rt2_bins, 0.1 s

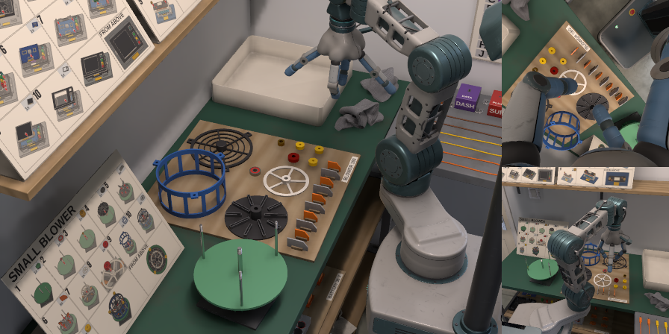R 358 -259 1160, 0 0 -100, -2 100 0, 38, tips 0 -28 157, 124 0 138, 0 28 157, -124 0 138. Base. Camera -26 1258 2218, 29 -71 -64, -93 -36 -2

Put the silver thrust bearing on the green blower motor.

0 144 131 111 128 128 134 195 128 128 128 128 128 128 128 128 128 128 128 128 128 128 128
